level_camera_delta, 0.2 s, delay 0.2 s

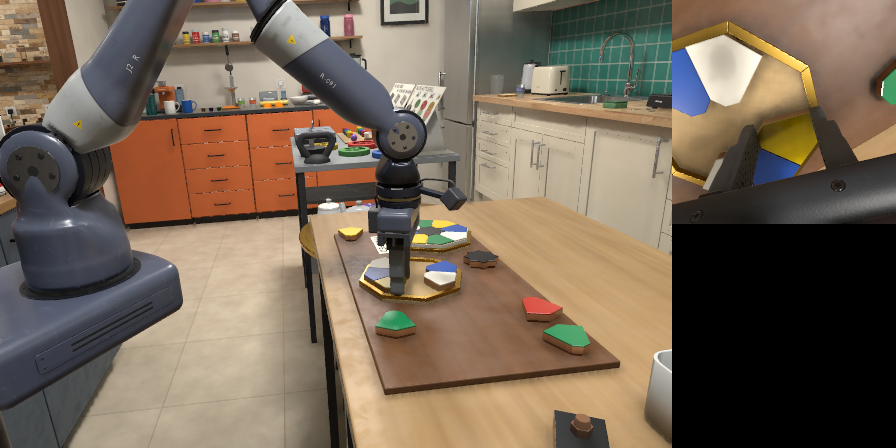R 84 311 681, 0 100 1, -28 1 -96, 48. Base. Camera 348, -2 30 95, 100 5 0

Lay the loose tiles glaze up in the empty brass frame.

R500501499500500500515
